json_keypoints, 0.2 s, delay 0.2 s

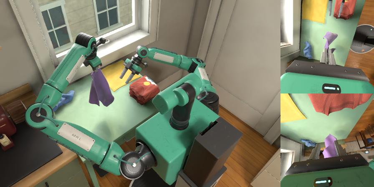R 588 -105 936, 0 71 -70, -100 -1 0, 49. L 575 86 1136, 16 -17 -97, -99 -1 -16, 4. Base. Camera -249 470 1912, 51 -44 -74, -64 -77 1
{"right": {"points": [589.0, -190.3, 1020.7, 622.9, -104.8, 936.3, 554.0, -105.5, 936.0]}, "left": {"points": [555.6, 106.1, 1252.2, 563.5, 85.6, 1133.6, 587.0, 85.8, 1137.6]}, "base": [0.0, 0.0, 0.000]}

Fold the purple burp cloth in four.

{"left": {"points": [555.5, 106.1, 1252.2, 565.4, 85.6, 1134.0, 585.1, 85.7, 1137.3]}, "base": [0.2, -0.1, 0.000]}
